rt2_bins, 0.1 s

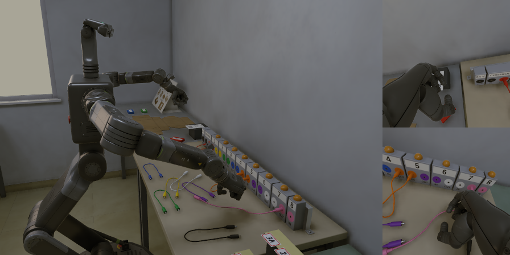R 448 -448 79, 4 40 -92, 98 -19 -4, 12, tips 18 28 107, 18 66 108, 6 44 74, -10 40 66, -21 39 59. L 505 359 233, 11 -30 -95, -94 -34 0, 13, tips 17 -27 107, 18 -67 108, 6 -43 74, -10 -41 66, -22 -39 59. Base. Camera -6 -1337 652, 31 90 -30, 95 -32 1

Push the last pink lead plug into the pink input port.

0 124 133 126 129 127 149 222 128 128 128 128 128 128 128 128 128 128 128 128 128 128 128 128 128 128 128 128 128 220 128 128 128 128 128 128 128 128 128 128 128 128 128 128 128 128 128 128
